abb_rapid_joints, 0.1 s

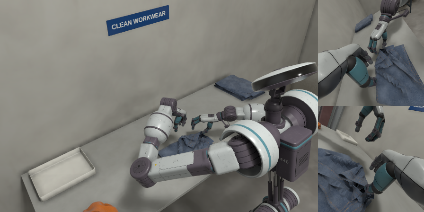R joints 34 53 -47 119 34 -29 20, 599 -103 925, 33 30 -90, 68 59 44, 61, tips 21 17 153, 30 98 154, 6 99 154. L joints 66 43 -56 112 74 -74 -12, 608 71 1038, 0 9 -100, -34 94 8, 55, tips 22 -20 153, 30 -96 155, 6 -96 155. Torso joints 549. Base. Camera -425 934 2176, 67 -46 -58, -59 -80 -4
T_ROB_R: MoveAbsJ [33.6,52.9,-47.2,119.0,34.2,-29.2,19.7], vmax, fine, tool0;
T_ROB_R: g_MoveTo 60.6;
T_ROB_R: Set_thumb [21.4,17.5,153.2];
T_ROB_R: Set_index [29.7,98.4,154.5];
T_ROB_R: Set_middle [6.0,98.5,154.3];
T_ROB_L: MoveAbsJ [65.9,42.7,-56.4,111.6,73.7,-73.8,-12.4], vmax, fine, tool0;
T_ROB_L: g_MoveTo 55.4;
T_ROB_L: Set_thumb [21.6,-20.4,153.0];
T_ROB_L: Set_index [30.2,-96.3,154.5];
T_ROB_L: Set_middle [6.0,-96.0,154.7];
Set_torso [549.3];
Set_base [0.0,0.0,0.0];

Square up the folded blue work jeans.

T_ROB_R: MoveAbsJ [29.6,49.2,-44.1,119.1,26.9,-30.6,22.4], vmax, fine, tool0;
T_ROB_R: g_MoveTo 60.8;
T_ROB_R: Set_index [29.7,98.9,154.6];
T_ROB_R: Set_middle [6.0,98.4,154.0];
T_ROB_L: g_MoveTo 55.3;
T_ROB_L: Set_thumb [21.4,-19.9,153.0];
T_ROB_L: Set_middle [6.1,-96.5,154.3];
Set_base [0.1,-0.1,0.0];
